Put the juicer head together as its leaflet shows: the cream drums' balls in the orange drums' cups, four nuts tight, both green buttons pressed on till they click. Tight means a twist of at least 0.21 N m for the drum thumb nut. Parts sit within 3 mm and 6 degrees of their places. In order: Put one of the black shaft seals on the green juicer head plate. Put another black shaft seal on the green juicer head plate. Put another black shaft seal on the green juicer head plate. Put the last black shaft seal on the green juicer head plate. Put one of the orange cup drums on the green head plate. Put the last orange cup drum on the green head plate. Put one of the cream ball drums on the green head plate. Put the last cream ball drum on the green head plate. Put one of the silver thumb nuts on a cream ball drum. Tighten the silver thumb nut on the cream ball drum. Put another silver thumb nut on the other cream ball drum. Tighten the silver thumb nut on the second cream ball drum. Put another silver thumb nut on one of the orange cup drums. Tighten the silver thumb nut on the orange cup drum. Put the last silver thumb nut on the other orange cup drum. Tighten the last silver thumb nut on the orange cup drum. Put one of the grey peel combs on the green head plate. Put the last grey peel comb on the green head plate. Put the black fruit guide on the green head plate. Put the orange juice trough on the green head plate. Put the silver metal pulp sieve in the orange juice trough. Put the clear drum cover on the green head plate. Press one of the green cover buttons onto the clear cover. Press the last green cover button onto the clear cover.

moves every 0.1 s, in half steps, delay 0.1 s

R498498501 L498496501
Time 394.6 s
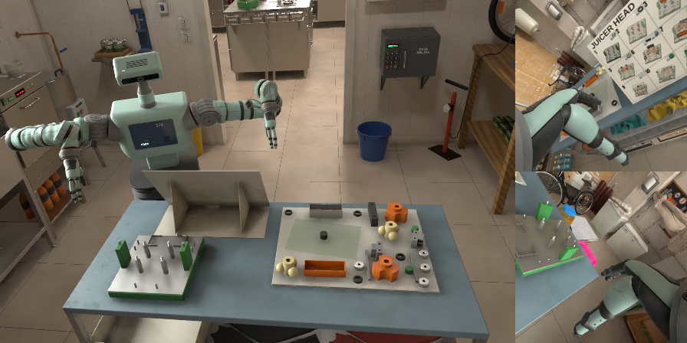C532 R330691546500600500517500401081t513490603i518589604m503589605e260663600 L495695620500600500483500599081t513510603i518411604m503411605e497695701

R497490503 L497490503e499482510
R497474505498500500500e500470508 L499476506e498450522
R499456506e503448513 L499458506498500500500e497428528
R499446506e505444512 L497446505e496422522
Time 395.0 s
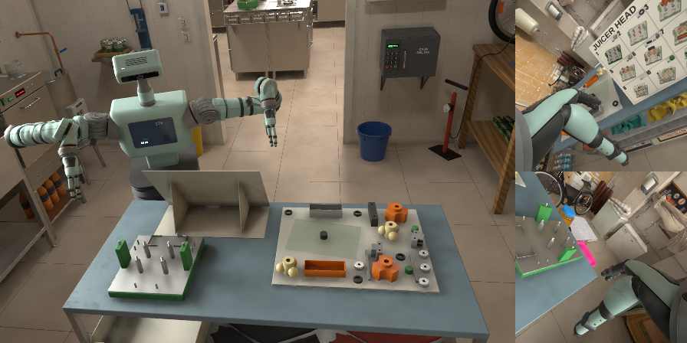C532 R330687546500600499517499401081t513490603i518589604m503589605e260660601 L495692620500600500483500599081t513510603i518411604m503411605e497690704

R497452503e506454508 L497452503e499434512
R498462500e505462505 L498462500e500448508
R499468498e505460505 L499466498e500452508
R499466498e504456507 L500464500e500446508
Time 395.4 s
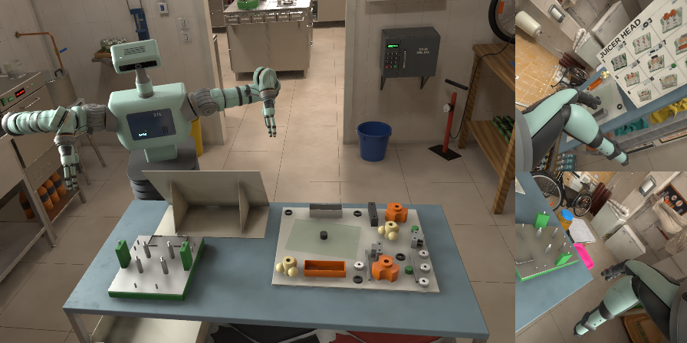C532 R330678547500600499517499401081t513490603i518589604m503589605e260649604 L494682620500600499483501599081t513510603i518411604m503411605e497675707

R500472502e502458507 L500468502e499450510
R497486503500500500500e503472503 L498484501500500500500e499466506
R498496501 Le500488500
hold
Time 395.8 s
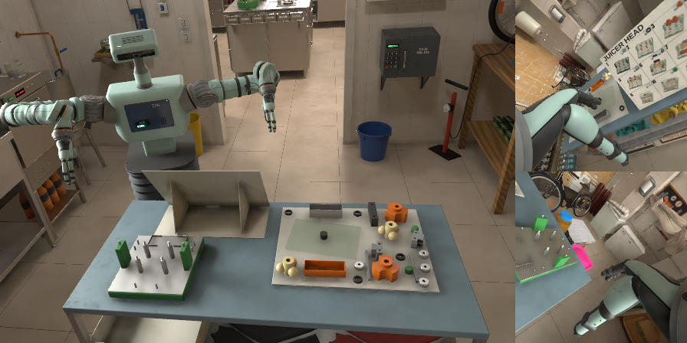C532 R330673547500600500517500401081t513490603i518589604m503589605e261640605 L494678620500600500483500599081t513510603i518411604m503411605e496665709

hold
hold
hold
hold
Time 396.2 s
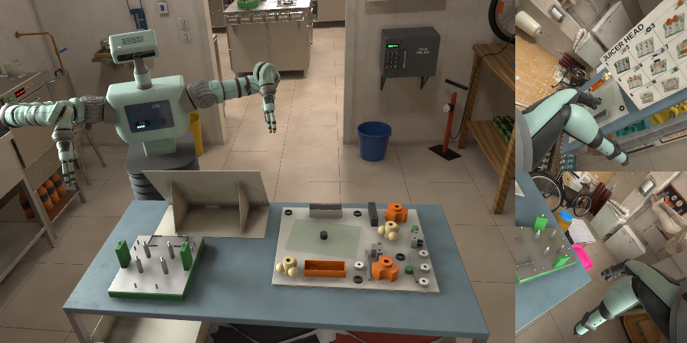C532 R330674546500600500517500401081t513490603i518589604m503589605e261640605 L495678620500600500483500599081t513510603i518411604m503411605e496666709

Ri501500500
Ri502500500m501500500
Rm502500500
hold
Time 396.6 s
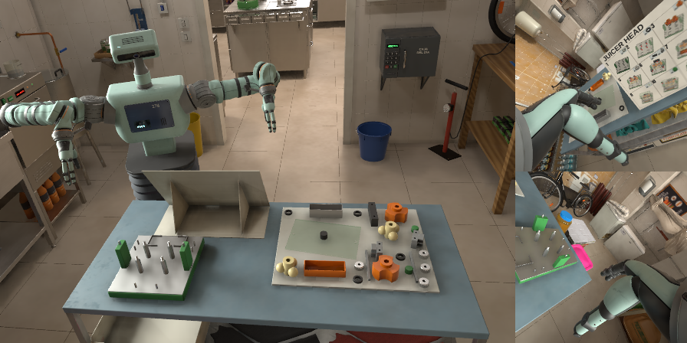C532 R330674546500600499517500401081t513490603i519589604m504589605e261640605 L494678620500600500483500599081t513510603i518411604m503411605e496666709

hold
hold
hold
R497498479500502500500t500501500i500496501m500498500 L501480488
R497498454500506500500t500507501i500490501m500493500 L503464472
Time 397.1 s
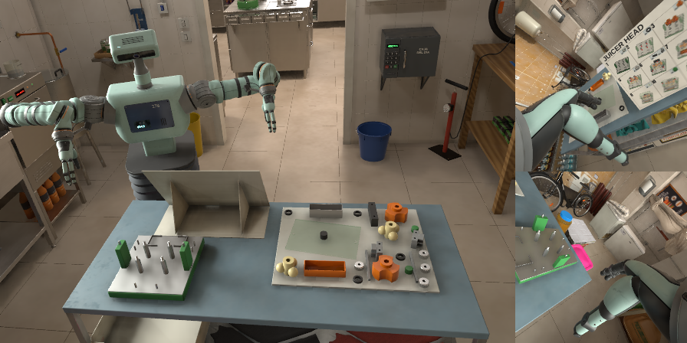C532 R330674546500600499517500401081t513490603i520589604m505589605e261640605 L495677620500600500483500599081t513510603i518411604m503411605e496666709

R497498437500508500500t500512501i500486501m500488500 L503462466
R497498429500508500500t500515501i500488500m500488500 L502466469
R498498435500506500500t500513500i500489500m500488500 L500478485
R497496448498506500500t500512500i500490500m500488500 L498490500
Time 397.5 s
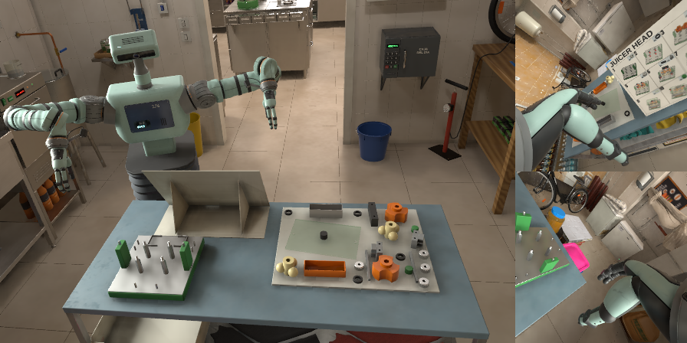C532 R330674533500600501512501401064t513501605i520575606m505579605e267641600 L496671613500600500483500599081t513510603i518411604m503411605e498658703

R495496462t500506500i500496500m500493500
R497496472498504500500t500505500i500496500m500495500
R498498485m500499500
Rt500511499i500494499m500495499
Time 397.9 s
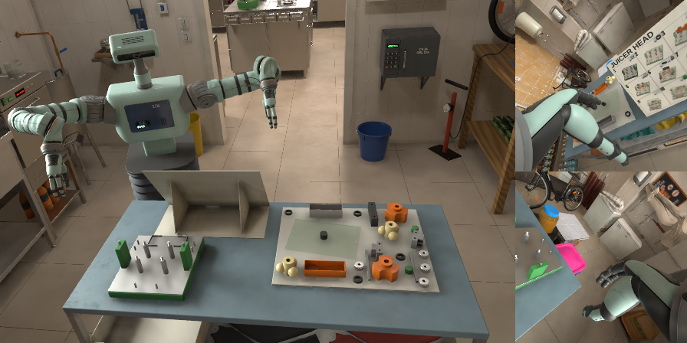C532 R330674523500600501508501400043t513511605i520567606m505568605e273642596 L496670613500600500483500599081t513510603i518411604m503411605e498657702

Rt500501500i500499500m500499500
Rm500499500
hold
hold
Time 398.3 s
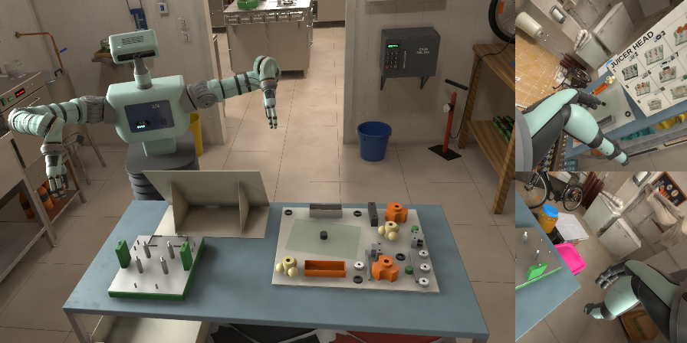C532 R330674523500600500508500400038t513514604i520565606m505566605e274642596 L496670613500600500483500599081t513510603i518411604m503411605e498657702

R497494503 L497496503
R495494505 L497494505
hold
hold
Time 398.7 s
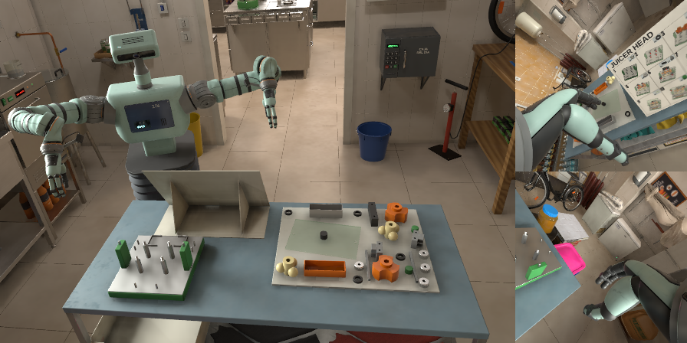C532 R330673523500600500508500400039t513513605i520565606m505566605e273642596 L496670613500600500483500599081t513510603i518411604m503411605e498657702

hold
hold
B500502500
B501503501
B502505501
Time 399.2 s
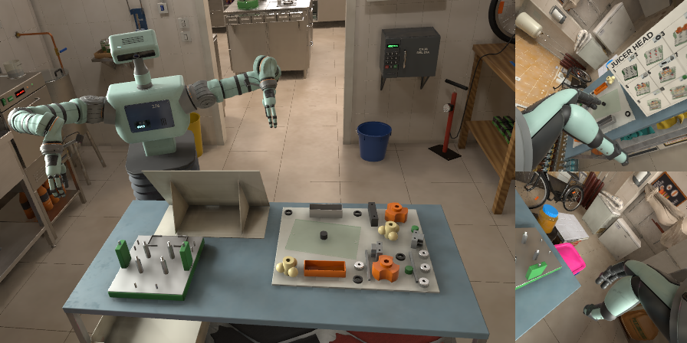C532 R330673523500600500508500400039t513513605i520565606m505566605e273642596 L496670613500600500483500599081t513510603i518411604m503411605e498657702

B502506501
B502507501
R499496502 B502508501
B502509501
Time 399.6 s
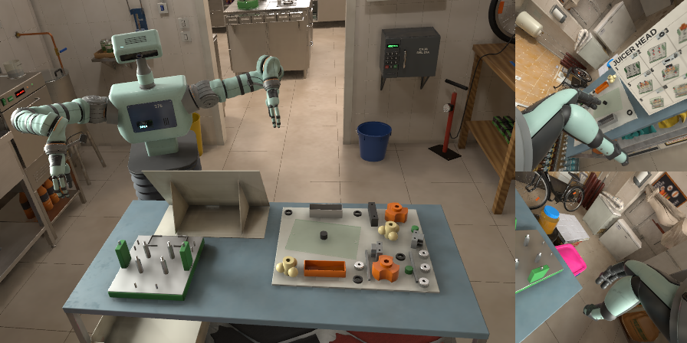C532 R334673522500600500508500400039t513513605i520565606m505566605e276642595 L499670613500600500483500599081t513510603i518411604m503411605e500657702

B502509502
B503510502
B503510501
B503510501
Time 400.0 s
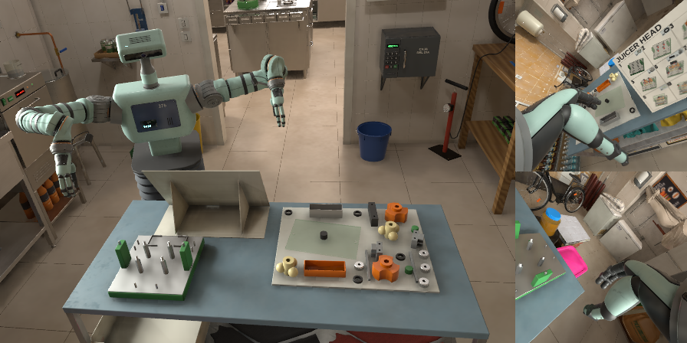C532 R339673522500600500509500400039t513513605i520565606m505566605e281642595 L504670614500600500483500598081t513510603i518411604m503411605e504657703

L498496501 B502509502
B502508502
B502508501
B502507501
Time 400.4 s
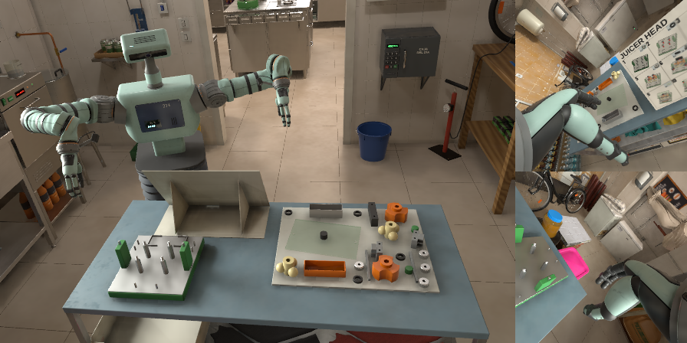C532 R344673521500600500509500400039t513513605i520565606m505566605e285642594 L508670614500600500482500598081t513510603i518411604m503411605e508657703

B501505501
B501504501
hold
hold
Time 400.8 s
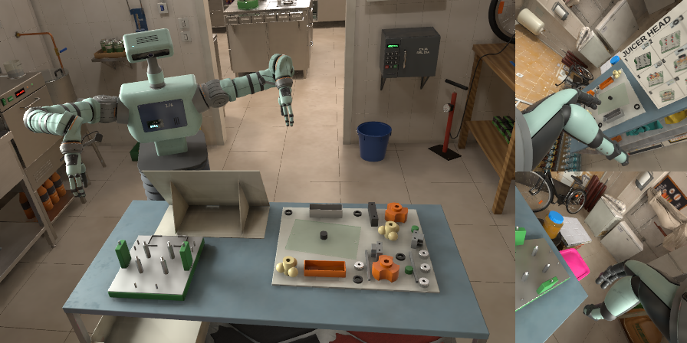C532 R347673521500600500509500400039t513513605i520565606m505566605e288642593 L511670614500600500482500598081t513510603i518411604m503411605e511657703

hold
hold
hold
hold
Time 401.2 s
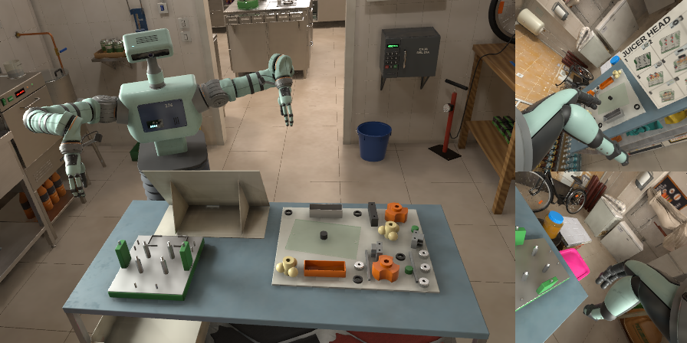C532 R346673521500600500509500400039t513513605i520565606m505566605e288642593 L510670614500600500482500598081t513510603i518411604m503411605e511657703

hold
hold
hold
hold
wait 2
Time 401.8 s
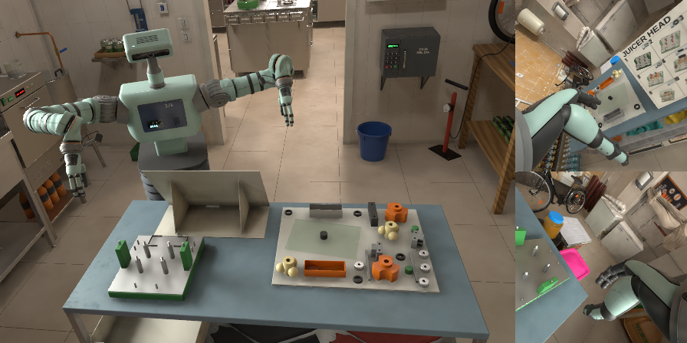C532 R346673521500600500509500400039t513513605i520565606m505566605e288642593 L510670614500600500482500598081t513510603i518411604m503411605e511657703

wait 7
B494502500
B486505500
B483506500
B489504500
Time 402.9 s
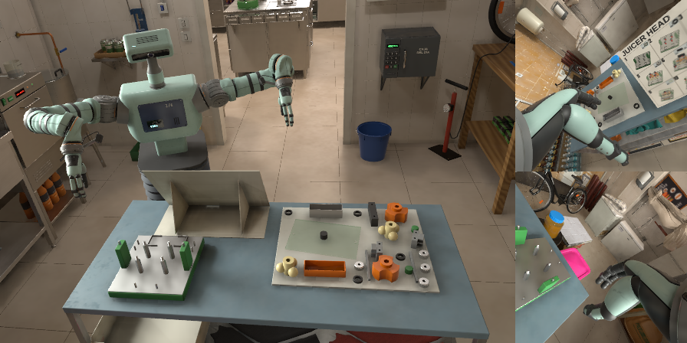C532 R346674523500600501509501400039t513513605i520565606m505566605e289642596 L511670615500600500482500598081t513510603i518411604m503411605e512658706

B497504501
B502507501
B506513502
B508520504
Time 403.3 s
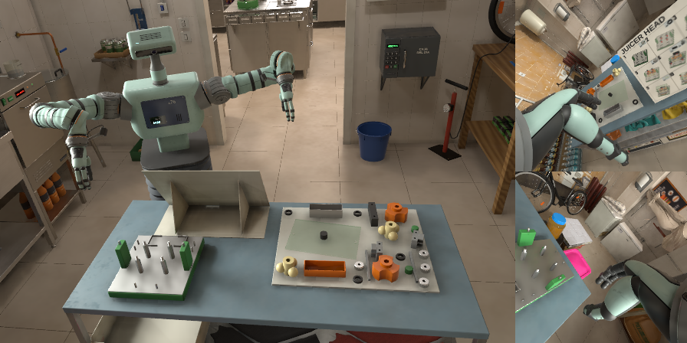C532 R348672529500600499510499400039t513513605i520565606m505566605e291642599 L512669622500600499482501598081t513510603i518411604m503411605e513657709

B510526505
B512531506
B514537507
B515542508
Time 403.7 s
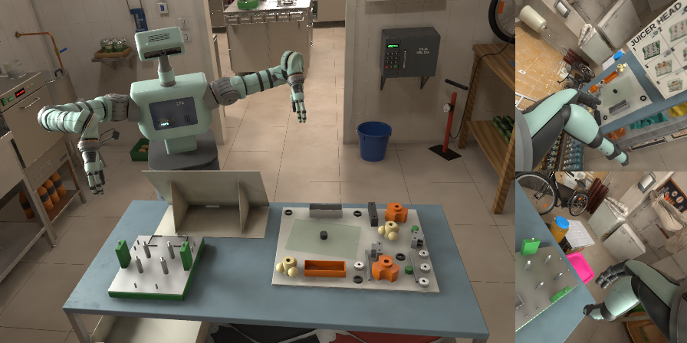C532 R362673524500600500511500401039t513513605i520565606m505566605e304642595 L525669619500600500480500598081t513510603i518411604m503411605e525657709

B517547509
B519551509
B521555510
B522559511
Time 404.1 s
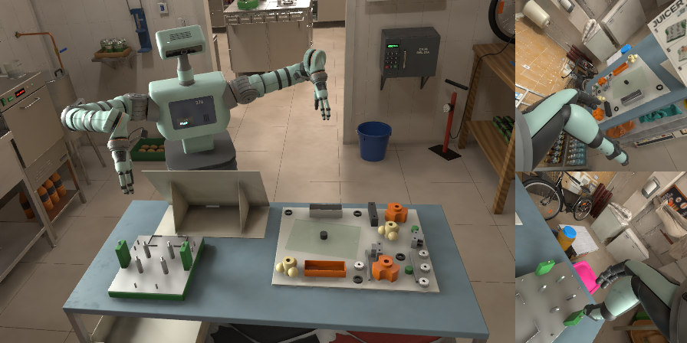C532 R384673521500600500513500401039t513513605i520565606m505566605e328642590 L544669620500600500478500598081t513510603i518411604m503411605e545657709

B522562512
B523564512
B524566512
B524566513
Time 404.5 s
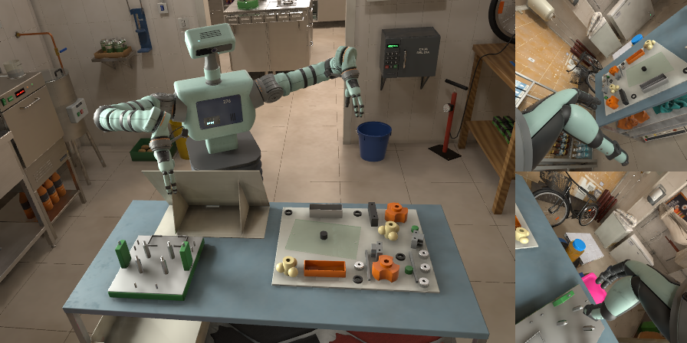C532 R422673516500600500517500401039t513513605i520565606m505566605e359642584 L579670621500600500474500597081t513510603i518411604m503411605e573657711

B524567513
B525568512
B525567512
B524565513
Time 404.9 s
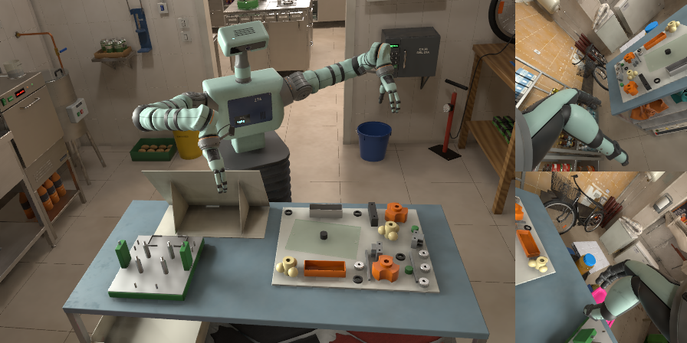C532 R456673513500600500521500402039t513513605i520565606m505566605e395642578 L608670624500600500471500596081t513510603i518411604m503411605e603657713

B523564512
B523562511
B522559511
B520555511
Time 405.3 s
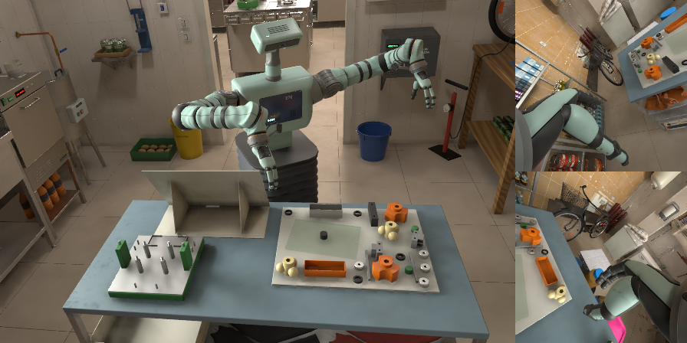C532 R497673511500600500525500403039t513513605i520565606m505566605e428642574 L645670628500600500467500594081t513510603i518411604m503411605e632657716

B519551510
B517547509
B515543508
B514538507
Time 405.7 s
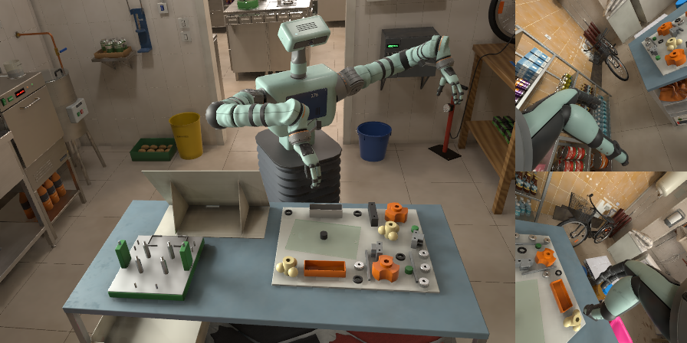C532 R527673511500600500528500404039t513513605i520565606m505566605e456642571 L671670632500600500464500593081t513510603i518411604m503411605e655657720

B512532506
B510526505
B508521504
B505514502
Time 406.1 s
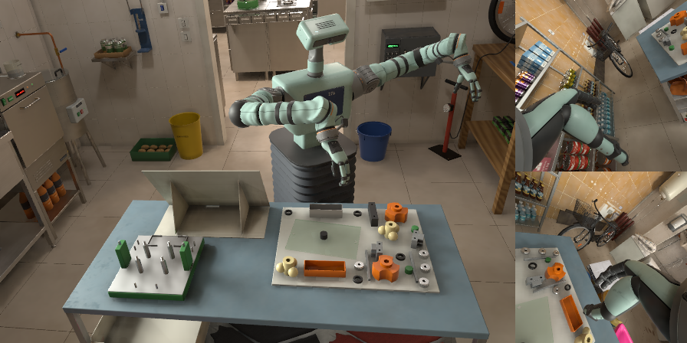C532 R545673511500600500529500404039t513513605i520565606m505566605e473642570 L688670635500600500462500593081t513510603i518411604m503411605e669657723

B503508501
B502502501
B505497500
B508494500
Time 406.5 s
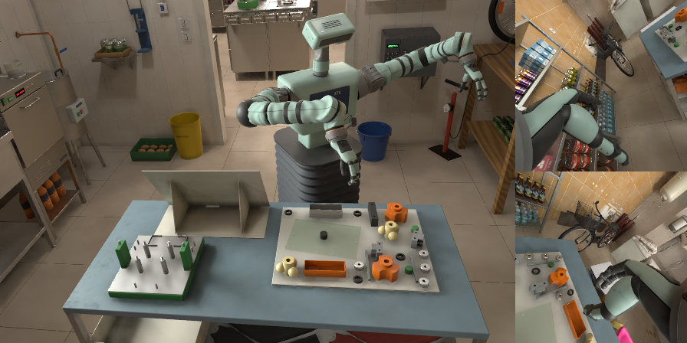C532 R550673511500600500530500405039t513513605i520565606m505566605e478642570 L692670636500600500462500592081t513510603i518411604m503411605e674657723

B506496500
hold
hold
hold
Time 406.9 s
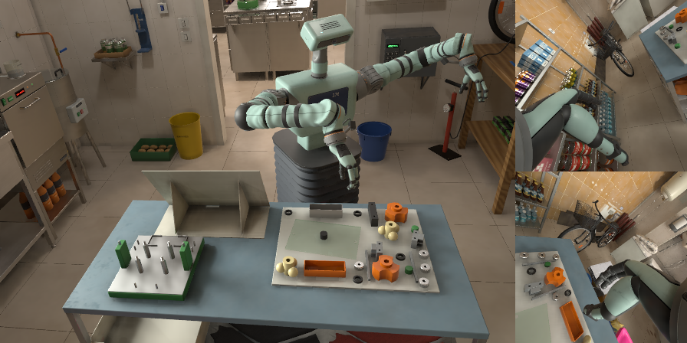C532 R549674507500600501530501405039t513513605i520565606m505566605e478642567 L690670632500600500462500592081t513510603i518411604m503411605e673657721

hold
hold
hold
hold
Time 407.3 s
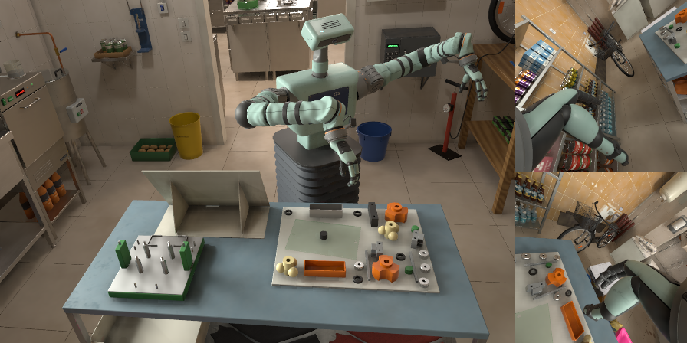C532 R550673509500600500530500405039t513513605i520565606m505566605e478642567 L691670634500600499462501592081t513510603i518411604m503411605e673657721

hold
hold
hold
E488500
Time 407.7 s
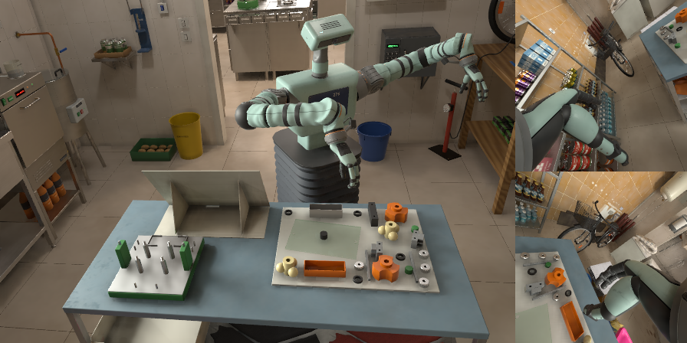C532 R550673508500600500530500405039t513513605i520565606m505566605e478642567 L691670633500600500462500592081t513510603i518411604m503411605e673657721

R497498501 E463500
E430500
E399500
E374500
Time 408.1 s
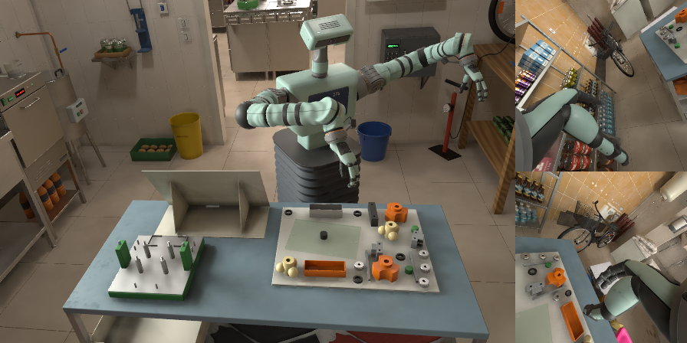C532 R550673509500600500530500405039t513513605i520565606m505566605e478642567 L691670633500600500462500592081t513510603i518411604m503411605e673657721

E360500
E359500
E371500
E394500
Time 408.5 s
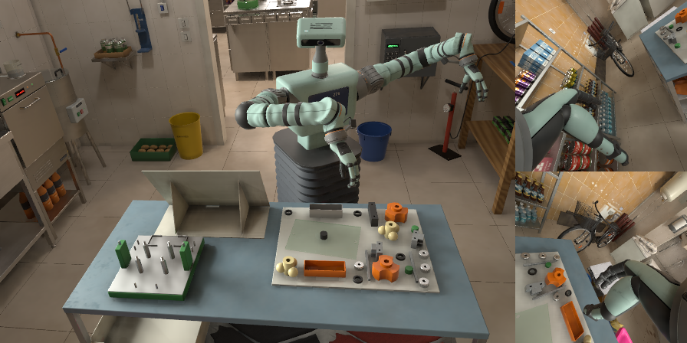C532 R550673509500600500530500405039t513513605i520565606m505566605e478642567 L691670633500600500462500592081t513510603i518411604m503411605e673657721

E426500
hold
hold
hold
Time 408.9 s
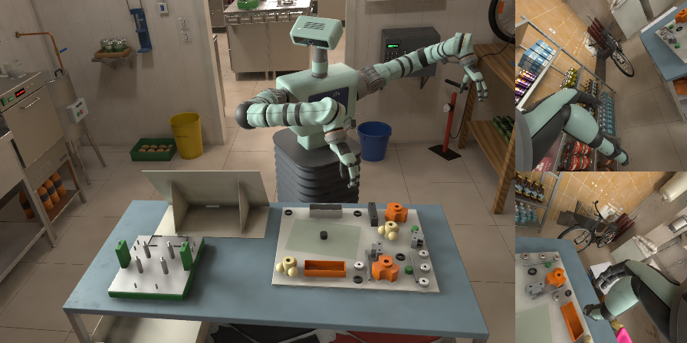C532 R550673509500600500530500405039t513513605i520565606m505566605e478642567 L691670633500600500462500592081t513510603i518411604m503411605e673657721

hold
hold
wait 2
R499518491
R501540482500502500500
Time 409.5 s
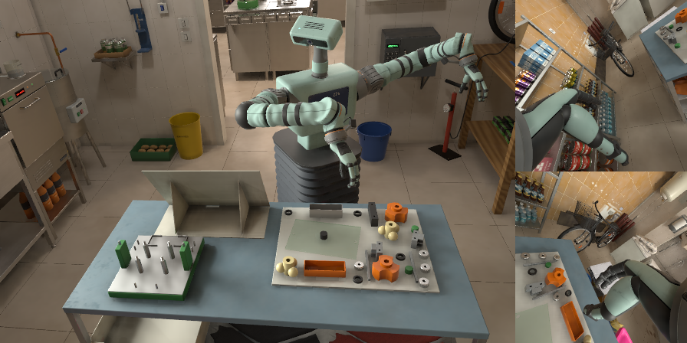C532 R550673509500600500530500405039t513513605i520565606m505566605e478642567 L691670633500600500462500592081t513510603i518411604m503411605e673657721

R502558472500504500500
R502570466500504500500
R504580462499504498500
R505584459499504498500
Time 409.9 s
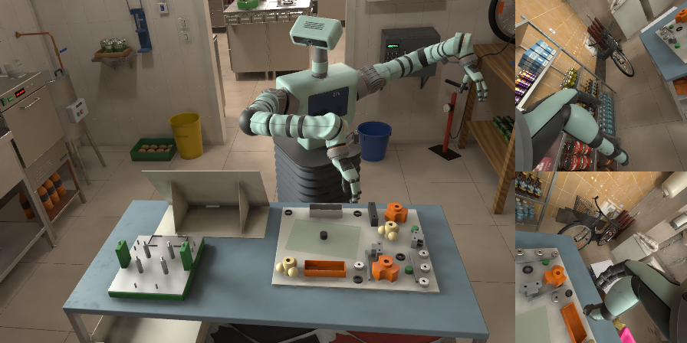C532 R551686503500600501528501404040t513513605i520565606m505566605e481648565 L691670633500600500462500592081t513510603i518411604m503411605e673657721

R503584460497504500500
R503584460497504500500
R503586460497506500500
R505584459497506500500
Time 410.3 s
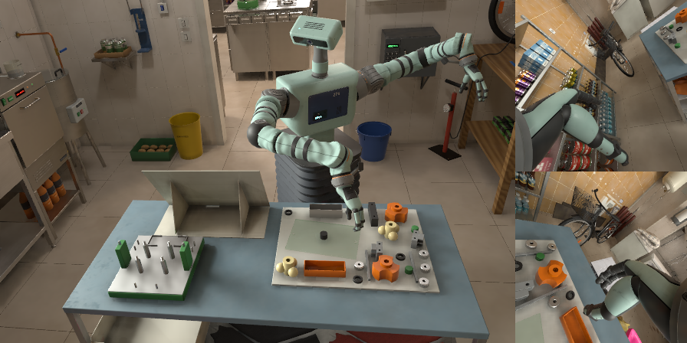C532 R552702494500600501525501403040t513513605i520565606m505566605e488659562 L691670633500600500462500592081t513510603i518411604m503411605e673657721

R504578462
R504572468499504498500
R503562473
R500550480498502501500
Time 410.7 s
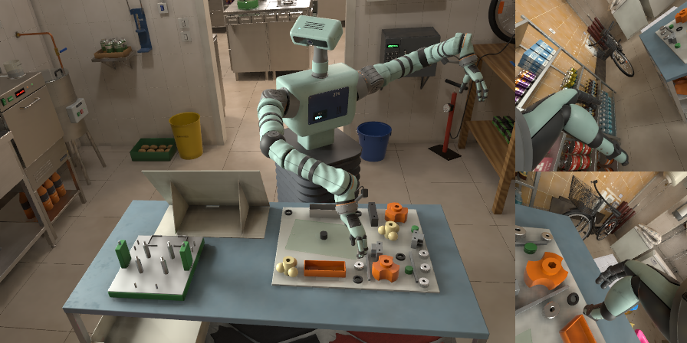C532 R554723485500600501522501402040t513513605i520565606m505566605e498670562 L691670633500600500462500592081t513510603i518411604m503411605e673657721

R498538487498502501500
R500528493497502500500
R498516497
R497506500
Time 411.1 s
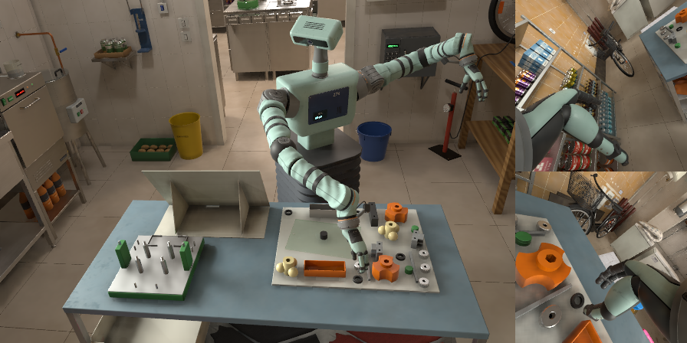C532 R554732481500600501520501402040t513513605i520565606m505566605e505676563 L691670633500600500462500592081t513510603i518411604m503411605e673657721

hold
hold
hold
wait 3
R490478507
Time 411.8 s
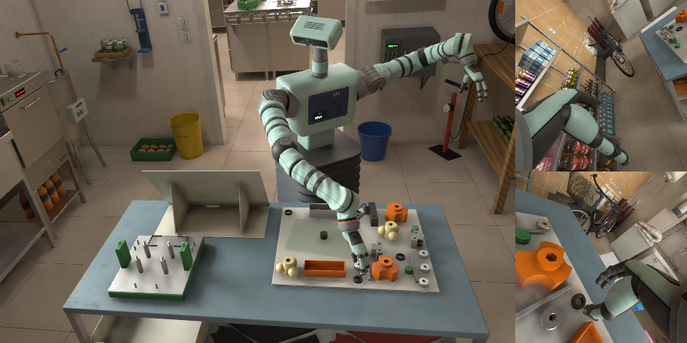C532 R554734481500600500520500402040t513513605i520565606m505566605e506676563 L691670633500600500462500592081t513510603i518411604m503411605e673657721

R484460509
R481452509
R483452510
R485462511e479488498
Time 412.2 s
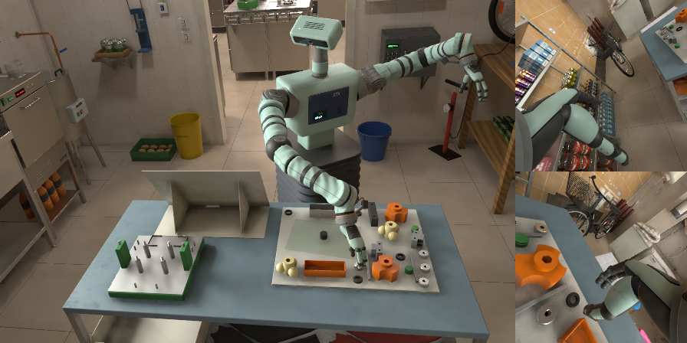C532 R552727482500600499520499402040t513513605i520565606m505566605e500672562 L691670633500600500462500592081t513510603i518411604m503411605e673657721

R489472505
R492484503
hold
R498496501500498500500
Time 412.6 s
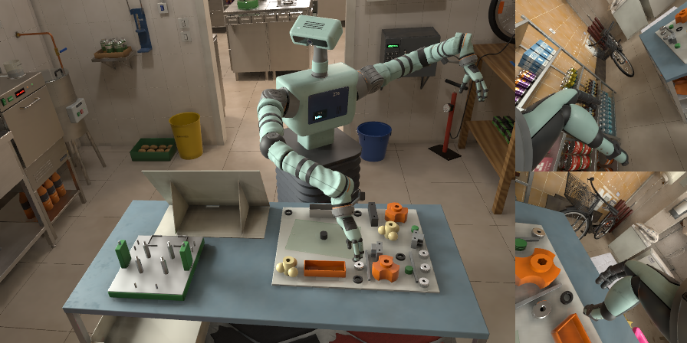C532 R550721483500600500520500402040t513513605i520565606m505566605e496670562 L691670633500600500462500592081t513510603i518411604m503411605e673657721

hold
hold
B501501500
B506507498
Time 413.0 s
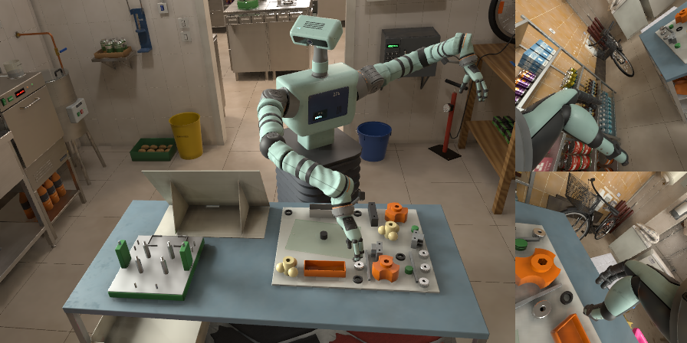C532 R550721483500600500521500402040t513513605i520565606m505566605e496670562 L691670633500600500462500592081t513510603i518411604m503411605e673657721

B515516496
B520522495
R513502498 B517519496
B509510498
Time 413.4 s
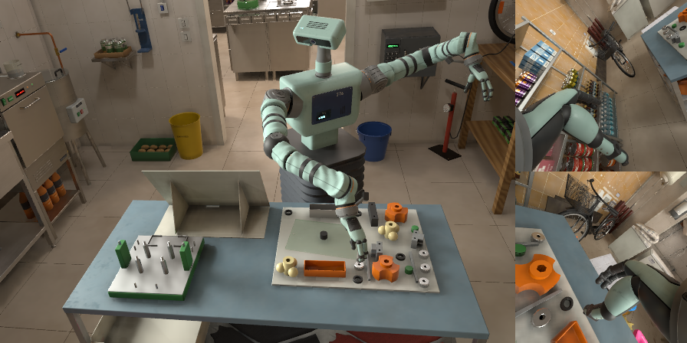C532 R553721481501600499520499402040t513513605i520565606m505566605e503670559 L694668630501600499463501593081t513510603i518411604m503411605e681657717

hold
hold
hold
hold
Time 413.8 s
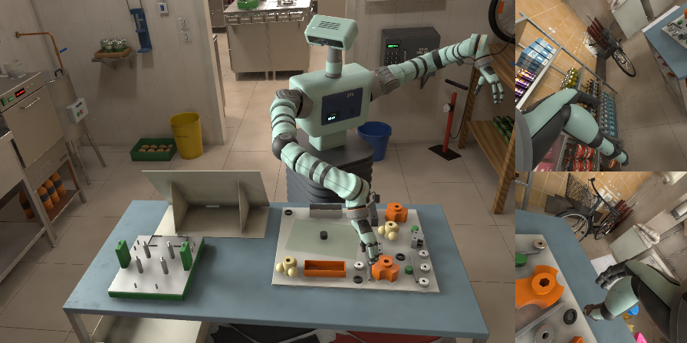C532 R559721479500600500519500402040t513513605i520565606m505566605e504669558 L701670627500600499463500593081t513510603i518411604m503411605e685658716

hold
hold
hold
hold
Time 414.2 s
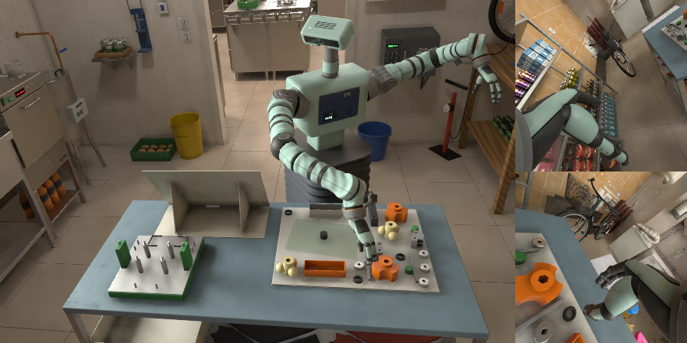C532 R559722479500600500520500402040t513513605i520565606m505566605e506670558 L702670627500600500463500593081t513510603i518411604m503411605e684657715

hold
R483514508
R479532508
R479538508
